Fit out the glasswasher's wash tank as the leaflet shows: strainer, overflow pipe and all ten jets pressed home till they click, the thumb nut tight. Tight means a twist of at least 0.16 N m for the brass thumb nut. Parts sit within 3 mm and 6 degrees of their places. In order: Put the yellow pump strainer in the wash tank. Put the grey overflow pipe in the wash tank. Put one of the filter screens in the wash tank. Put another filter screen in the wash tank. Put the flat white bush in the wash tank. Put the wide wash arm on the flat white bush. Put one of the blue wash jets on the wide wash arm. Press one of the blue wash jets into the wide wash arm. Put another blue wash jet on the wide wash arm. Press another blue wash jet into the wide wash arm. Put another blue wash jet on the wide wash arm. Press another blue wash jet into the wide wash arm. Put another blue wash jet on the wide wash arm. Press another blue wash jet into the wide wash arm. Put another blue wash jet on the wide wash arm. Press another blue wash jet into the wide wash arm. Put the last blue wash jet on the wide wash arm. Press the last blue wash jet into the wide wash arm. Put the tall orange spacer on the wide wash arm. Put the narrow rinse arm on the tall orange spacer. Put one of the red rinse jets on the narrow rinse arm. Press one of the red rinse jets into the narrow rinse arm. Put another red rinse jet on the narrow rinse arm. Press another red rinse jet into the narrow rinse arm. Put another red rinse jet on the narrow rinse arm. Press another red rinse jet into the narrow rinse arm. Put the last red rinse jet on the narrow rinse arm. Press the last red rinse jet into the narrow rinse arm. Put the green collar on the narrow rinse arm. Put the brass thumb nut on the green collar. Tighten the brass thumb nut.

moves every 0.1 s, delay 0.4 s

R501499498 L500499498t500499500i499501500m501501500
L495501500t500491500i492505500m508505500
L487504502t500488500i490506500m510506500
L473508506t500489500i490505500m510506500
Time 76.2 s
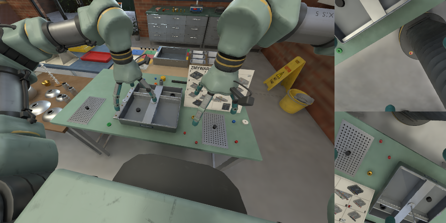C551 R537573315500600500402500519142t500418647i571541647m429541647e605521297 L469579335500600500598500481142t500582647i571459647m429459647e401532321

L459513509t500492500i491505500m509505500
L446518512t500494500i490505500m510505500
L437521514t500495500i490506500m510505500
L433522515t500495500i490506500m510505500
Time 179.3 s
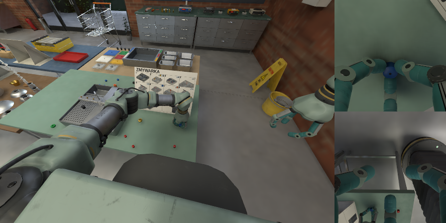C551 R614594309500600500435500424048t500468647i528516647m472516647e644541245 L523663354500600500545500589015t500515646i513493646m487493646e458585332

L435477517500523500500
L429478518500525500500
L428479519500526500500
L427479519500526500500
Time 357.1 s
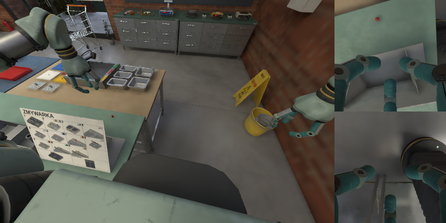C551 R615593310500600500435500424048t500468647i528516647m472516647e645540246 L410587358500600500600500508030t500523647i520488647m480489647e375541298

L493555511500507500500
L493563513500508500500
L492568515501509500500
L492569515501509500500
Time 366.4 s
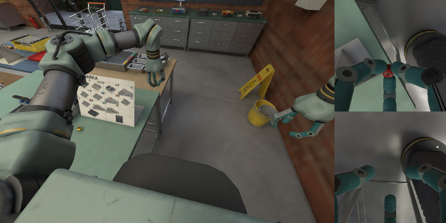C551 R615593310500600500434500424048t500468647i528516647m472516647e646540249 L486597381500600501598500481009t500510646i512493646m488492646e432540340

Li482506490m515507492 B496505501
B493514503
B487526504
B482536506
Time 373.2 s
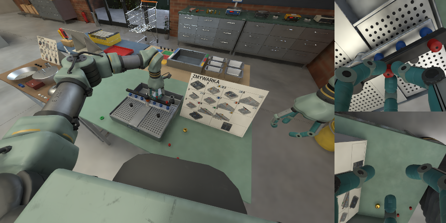C551 R615593309500600500435500424048t500468647i528516647m472516647e645540245 L486623379500600500590500457009t500510646i511492646m488494646e430554336

Li484509490m518504491
hold
hold
hold
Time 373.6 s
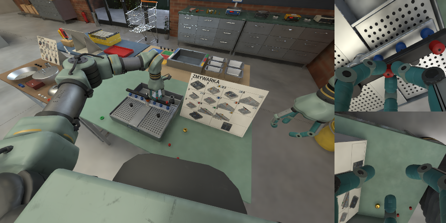C551 R615593309500600500435500424048t500468647i528516647m472516647e645540245 L486624379500600500590500457009t500510646i511492646m488494646e430554336

Lt500494497i487505493m512505493
Lt500498499i495501498m504502498
Lt500501500i500499500m499501500
Lt500502500i501498500m498500500
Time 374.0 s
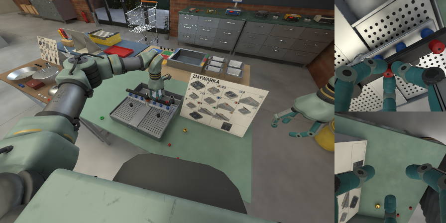C551 R615593309500600500434500424048t500468647i528516647m472516647e645540245 L486624379500600500590500457009t500510646i513494646m489491646e430554336

Lt500504500i502498500m497499500
Lt500504500i503498500m496498500
Li503498500
Lt500504500i501499500m498499500
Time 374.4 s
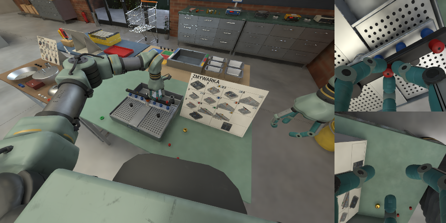C551 R615593309500600500435500424048t500468647i528516647m472516647e645540245 L486624379500600500590500457013t500512646i514493646m487491646e430554336

Lt500504500i500499500
Lm500501500
hold
L498495499
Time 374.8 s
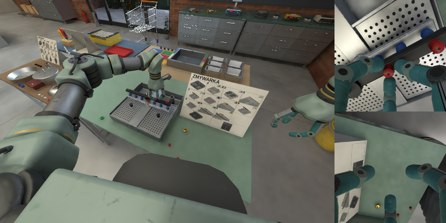C551 R615593309500600500435500424048t500468647i528516647m472516647e645540245 L486624379500600500590500457020t500516646i517491646m484490646e430554336

L497491499t500497500i497502500m502502500
L496489499t500496500i496502500m503502500
L496489498
L497492498t500496500i496502500m504502500
Lt500496500i496502500
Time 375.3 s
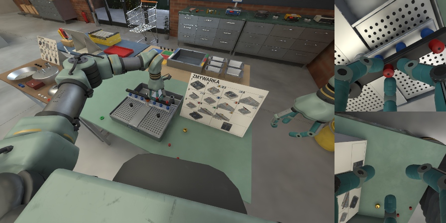C551 R615593309500600500435500424048t500468647i528516647m472516647e645540245 L486623379500600500590500457021t500519646i516491646m484491646e430554336

L499499499t500496500m504502500
L499502499t500499500i499501500m501501500
L499506499t500496498i494504497m506504497
L499510499t500499499i498501499m502501499
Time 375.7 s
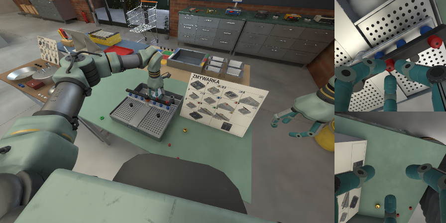C551 R615593309500600500435500424048t500468647i528516647m472516647e645540245 L485621379500600500590500457012t500513646i511493646m488493646e429552336

L499512499t500495498i493504497m507504497
L498512499m505502498
L498511498t500497499i496502498m504502498
L498509498
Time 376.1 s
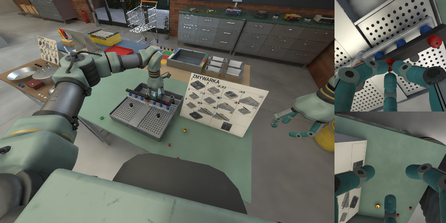C551 R615593309500600500435500424048t500468647i528516647m472516647e645540245 L485622379500600500590500457004t500510645i508495645m491495645e429553336

L499504498499500500500
L499499499
L498495499
L498491499
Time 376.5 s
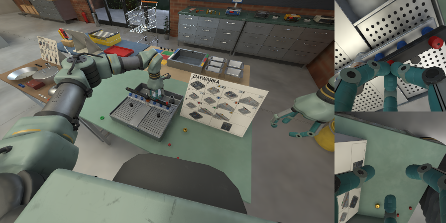C551 R615593309500600500434500424048t500468647i528516647m472516647e645540246 L485623380500600501590500457002t500509645i508496645m492496645e429554337

L498489498t500502500i500500499m500500499
L499488498t500509501i507496501m494496501
R498498498 Lt500513502i512493502m489493502
Lt500512501i512493502m489493502
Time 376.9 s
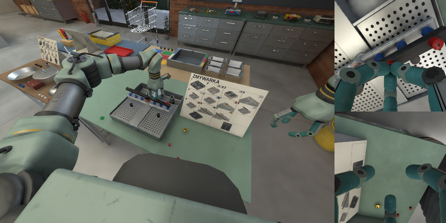C551 R615593309500600500435500424048t500468647i528516647m472516647e645540245 L485623379500600500590500457002t500509645i507496645m492495645e430554336

L499497499t500507501
hold
hold
hold
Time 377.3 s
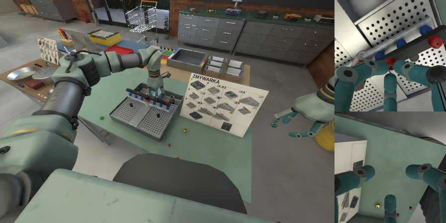C551 R615593309500600500434500424048t500468647i528516647m472516647e645540245 L485620379500600500590500457023t500521646i516491646m483490646e429552336

L501492493
L504486485
L510486470
L516493455
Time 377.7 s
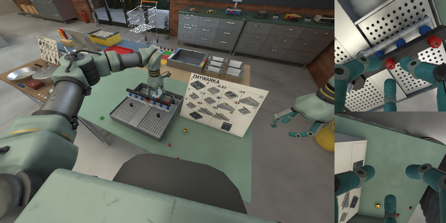C551 R615593309500600500435500424048t500468647i528516647m472516647e645540245 L485620379500600500590500457031t500523647i520489647m480488646e429552336

Re499499504 L520506442e495512499
L523517435
L524526433
L525529432
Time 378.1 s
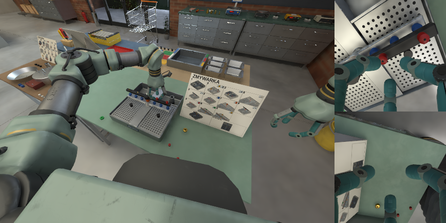C551 R615593309500600500435500424048t500468647i528516647m472516647e645540245 L489617370500600500590500457031t500523647i520488647m480488646e428550336

L525531432
L525531431
L525531431
L525531431
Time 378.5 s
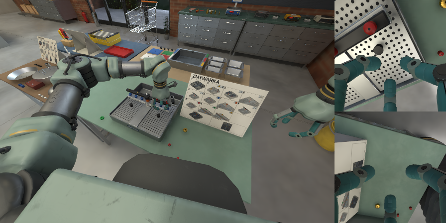C551 R615593309500600500435500424048t500468647i528516647m472516647e645540245 L497624351500600500590500457031t500523647i520488647m480488646e428556336

L525531432
L525531432
L524530434
L523529437
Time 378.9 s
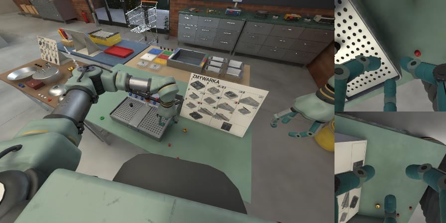C551 R615593309500600500434500424048t500468647i528516647m472516647e645540245 L504633333500600500590500457031t500523647i520488647m480488646e434565336

L520525444e537534492
L516521452
L512516463500500499500
L508511474
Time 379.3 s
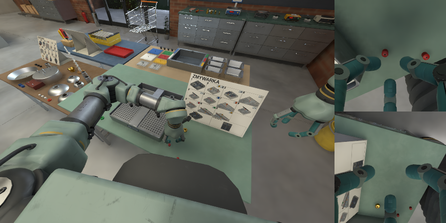C551 R615593309500600500435500424048t500468647i528516647m472516647e645540245 L511643313500600500590500457031t500523647i520489647m480488646e446575336

L505506484
L502502492
hold
hold
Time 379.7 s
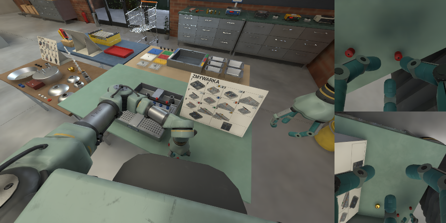C551 R614593309500600500435500424048t500468647i528516647m472516647e644540246 L516648301500600500590500457031t500523647i520489647m480488646e454582334

hold
L498504498
L497510498
L497518497
L497524498
L498524498
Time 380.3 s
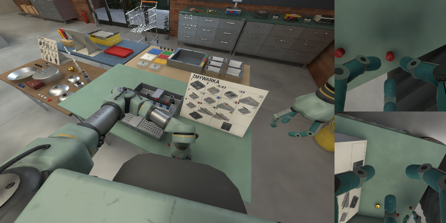C551 R614593309500600500435500424048t500468647i528516647m472516647e644540246 L517649299500600500590500457031t500523647i520489647m480488646e456584333

L498522499501500501500
L499517499
L499512499t500495500i496502500m503502500
L499508499500500500500t500494500m504502500
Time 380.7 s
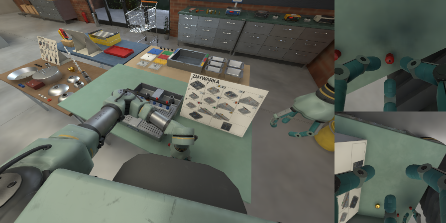C551 R614593309500600500435500424048t500468647i528516647m472516647e644540246 L516655298500600500590500457031t500523647i520489647m480488646e455587332

L499505499t500494500i496502500m504502500
Lt500494500i496503500m504503500
Lt500495500i496503500m504503500
Lt500495500i496503500m504503500
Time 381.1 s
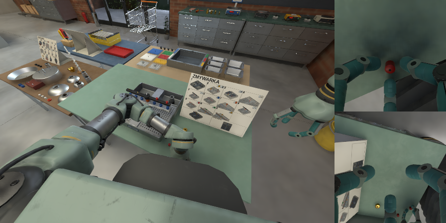C551 R614593309500600500435500424048t500468647i528516647m472516647e644540246 L516660298499600500590501457027t500521647i519489647m481489646e456590330

Lt500495500i495502500m504502500
Lt500495500i495502500m504502500
Lt500497498i496502498m504502498
Lt500493496i491505494m510505494
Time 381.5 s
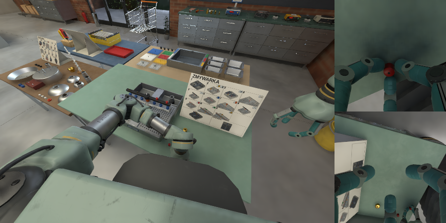C551 R614593309500600500434500424048t500468647i528516647m472516647e644540246 L517661298500600500590500456015t500514647i514492647m486492647e455590330

Lt500489493i485508490m515508490
Li485508491m515508491
hold
L498498500m514508492
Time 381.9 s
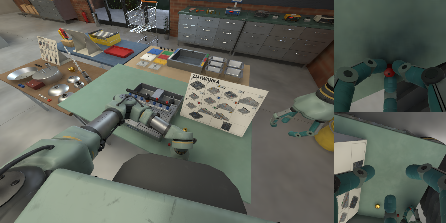C551 R614593309500600500435500424048t500468647i528516647m472516647e644540246 L516661299500600500590500457011t500512647i512493647m488493647e455590330

L497491501500499500500
L494481505500497500500
L488471516500491500500
L479466529500484500500
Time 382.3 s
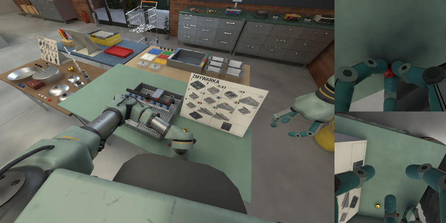C551 R614593309500600500435500424048t500468647i528516647m472516647e644540246 L516661298500600500590500457009t500511646i512494646m488493646e455591330

L471463542500477500500
L465462549500472500500
L462462554500470500500
L460463556500469500500e446476500
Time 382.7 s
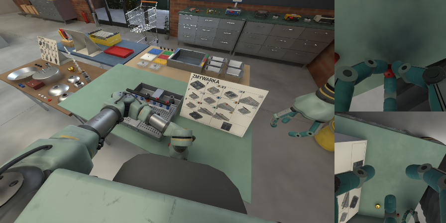C551 R614593309500600500435500424048t500468647i528516647m472516647e644540246 L513654304499600500594500465009t500511646i512494646m488493646e451586332

L459465557500469500500e448477497
L459467558501468500500i485506492e450481494
L458468559501468500500e456480493
L458470559501467500500
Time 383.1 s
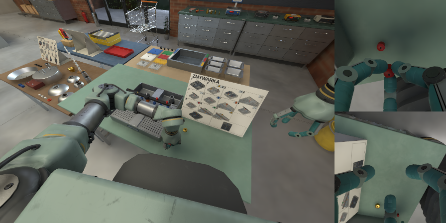C551 R614593309500600500435500424048t500468647i528516647m472516647e645540245 L502643320500600500600500496009t500511646i512494646m488493646e436578334

L458470560500467500500
L458471560500467500500
L458471560500467500500
L458471559500467500500
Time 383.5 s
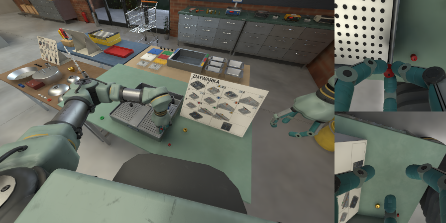C551 R615593309500600500435500424048t500468647i528516647m472516647e645540245 L491634335500600500597500525009t500511646i512494646m488493646e421572332

L458471559501467500500
L458471559501467500500
L458473560501467500500
L457476560500467500500
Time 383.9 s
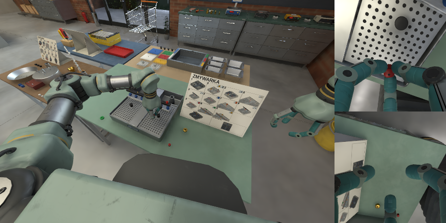C551 R615593309500600500435500424048t500468647i528516647m472516647e645540245 L477625356500600499580500560009t500511646i512493646m488493646e413566330

L458483559500467500500
L459489557500468500500
L464494551501471501500
L469496543501476501500
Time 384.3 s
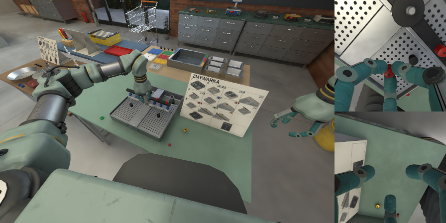C551 R615593309500600500435500424048t500468647i528516647m472516647e645540245 L467618372500600500558500581009t500511646i512493646m488493646e410561329

L476497532501482501500
L482498522501487501500
L489499513501492500500
hold
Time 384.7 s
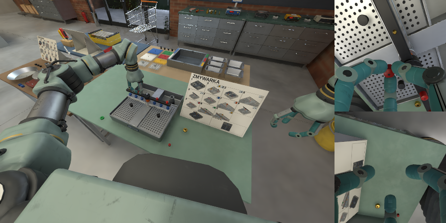C551 R615593309500600500435500424048t500468647i528516647m472516647e645540245 L455616389500600499530501595009t500511646i512493646m488493646e414558331

hold
hold
hold
L501504499
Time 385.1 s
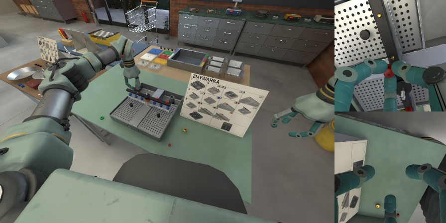C551 R615593309500600500435500424048t500468647i528516647m472516647e645540245 L451615395500600500519500598009t500511646i512493646m488493646e417558332

L503509500
L503515500
L502518500t500491495m515508491
L501516499
L500513499
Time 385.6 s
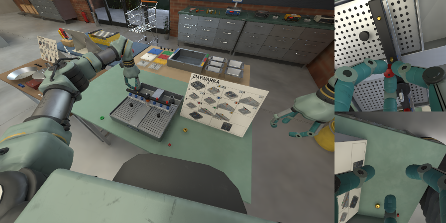C551 R615593309500600500434500424048t500468647i528516647m472516647e645540245 L451617395500600500519500598009t500511646i512493646m488493646e417558332

L500509499
L499506499
hold
hold
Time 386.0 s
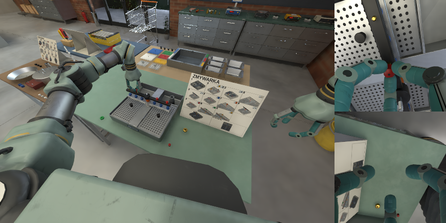C551 R615593309500600500435500424048t500468647i528516647m472516647e645540245 L452622395500600500519500598009t500511646i512494646m488493646e419561332

hold
hold
L499499498t500495498i492503496m508504496
Lt500500501i499500500m501500500
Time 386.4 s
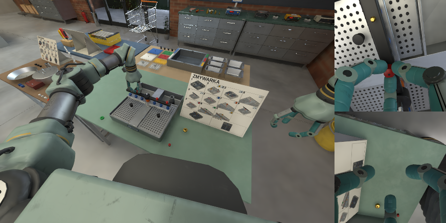C551 R615593309500600500435500424048t500468647i528516647m472516647e645540245 L452624395500600500519500598009t500511646i512494646m488493646e419562332

Lt500502500i501499500m499499500
Lt500502500i502499500m498499500
Lt500503499i503498499m497498499
Lt500503500i503498500
Lt500504500m498499500
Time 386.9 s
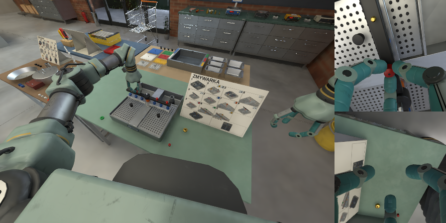C551 R615593309500600500435500424048t500468647i528516647m472516647e645540245 L452624395500600500519500598013t500513647i513493647m487492647e419562332

Lt500504500
L500497498t500503500
L500493498
L500490497t500496500i496502500m503502500
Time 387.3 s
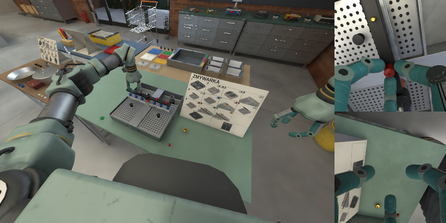C551 R615593309500600500435500424048t500468647i528516647m472516647e645540245 L452624395500600500519500598019t500516646i516491646m484491646e419562332

L499488497
L499490497m504502500
Lt500496500i496502500m504502500
L500497498t500496500i496502500m504502500
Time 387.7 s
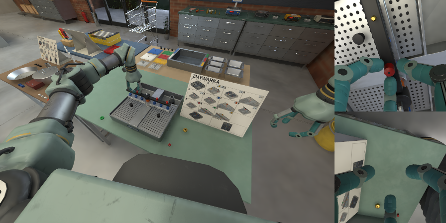C551 R615593309500600500435500424048t500468647i528516647m472516647e645540245 L452623395500600500519500598021t500518646i516491646m484491646e418562332

L500500498t500500501i499500500m501500500
L500504499t500497499i495503498m505503498
L500509499t500499500i499501500m502501500
L499512498t500496498i495503498m505503498
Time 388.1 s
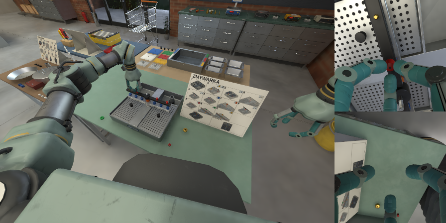C551 R615593309500600500435500424048t500468647i528516647m472516647e645540245 L452620395500600500519500598010t500512646i511493647m489493646e418560332

L499513498t500495498i494503497m505503497
L499510498t500496498i495503497
L499510498m504502498
L499506499i494502497
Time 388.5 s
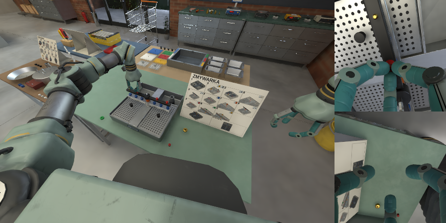C551 R615593309500600500435500424048t500468647i528516647m472516647e645540245 L452622395500600500519500598004t500511646i509495646m492495646e418562332

L499501499
L499497498m503501499
L499492498
L499489498t500499499i497501498m502501499
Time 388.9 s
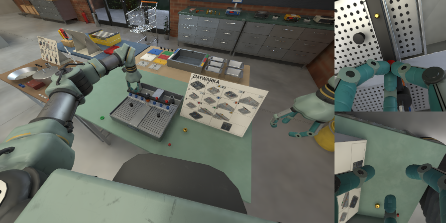C551 R615593309500600500435500424048t500468647i528516647m472516647e645540246 L452623396500600501519499598003t500510645i509496645m492496645e418562333

L499488498t500501500i500501500m500501500
L499489498t500502500i502500500m499499500
Lt500504501i504498501m497498500
Lt500510501i510494501m490494501
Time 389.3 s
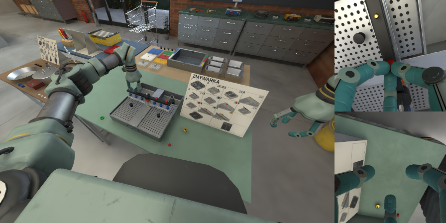C551 R615593309500600500435500424048t500468647i528516647m472516647e645540245 L452622395500600500519500598003t500509645i508495645m492496645e418561332

Lt500511501i510494501m490494501
Li508495501m491495502
Lm495497501
Lt500502500
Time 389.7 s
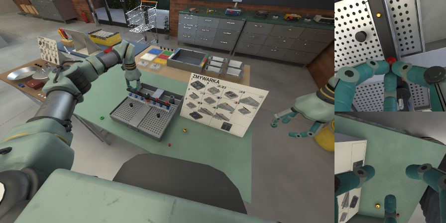C551 R615593309500600500434500424048t500468647i528516647m472516647e645540245 L452620395500600500519500598011t500514646i512494646m489494645e418560332

L501494496500502500500i501499500
L504486492500504500500
L511479482500511500500
L520476470500520500500e490493496
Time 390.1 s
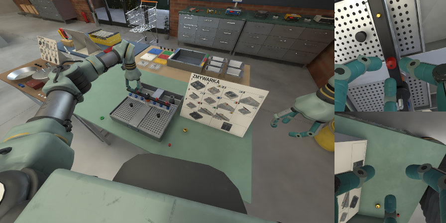C551 R615593309500600500435500424048t500468647i528516647m472516647e645540245 L452620395500600500519500598029t500522646i519489646m481489647e418560332

L529480456500529500500e487496495
L536487446500536500500e488499495
L540500440500540500500
L541513438500541500500
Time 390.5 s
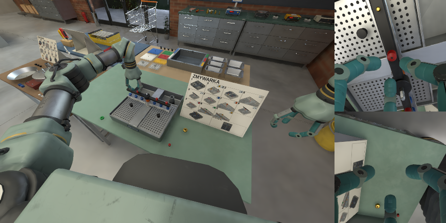C551 R615593309500600500435500424048t500468647i528516647m472516647e645540245 L455615391500600500527500596030t500523646i520489646m480489647e416557332

L541522438499541500500
L540528439499540500500
L540530439499540500500
L540531439499540500500
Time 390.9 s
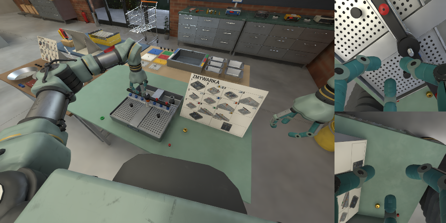C551 R615594309500600500435500424048t500468647i528516647m472516647e645541245 L468615373499600501566500575030t500523646i520489646m480489647e412558330

L541530439499541499500
L540531440499541499500
L540530440499541499500
L540531440500540500500
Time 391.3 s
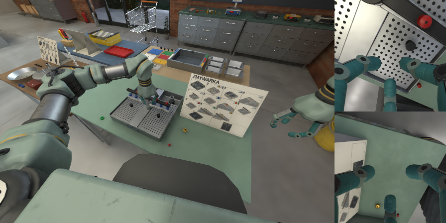C551 R615594309500600500435500424048t500468647i528516647m472516647e645540245 L479623357499600501588500547030t500523646i520489646m480489647e414563330

L539531441500539500500
L538533444500537500500
L533533451499533499500
L527533459499527499500
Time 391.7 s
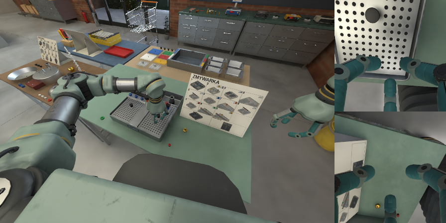C551 R615594309500600500435500424048t500468647i528516647m472516647e645540245 L491633340500600500600500505030t500523646i520489646m480489647e422569333

L519529469500521499500
L513523477500515500500
L508515486
L504508492500505500500
